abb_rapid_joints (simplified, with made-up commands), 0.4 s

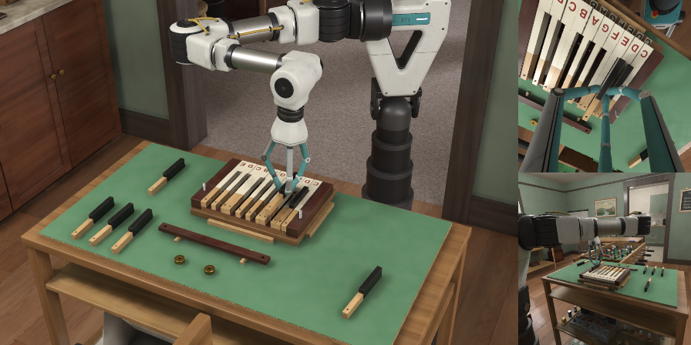R joints 91 77 -86 132 91 -96 -4, 427 -356 99, -3 -5 -100, 51 86 -6, 7, tips 0 -14 199, 5 6 197, -5 6 197. Torso joints 341. Base. Camera 1845 -456 1072, -84 2 -54, 4 100 -3
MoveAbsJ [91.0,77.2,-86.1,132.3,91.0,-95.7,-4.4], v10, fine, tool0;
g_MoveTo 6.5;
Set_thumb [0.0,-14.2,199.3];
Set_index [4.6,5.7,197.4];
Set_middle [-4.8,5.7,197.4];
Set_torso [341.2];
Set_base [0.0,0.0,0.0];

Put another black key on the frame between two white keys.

MoveAbsJ [90.4,77.0,-86.4,132.2,90.2,-95.4,-4.3], v10, fine, tool0;
g_MoveTo 0.0;
Set_thumb [0.0,2.8,193.5];
Set_index [-8.3,-4.4,191.4];
Set_middle [8.2,-4.4,191.4];
Set_base [0.1,0.1,0.0];
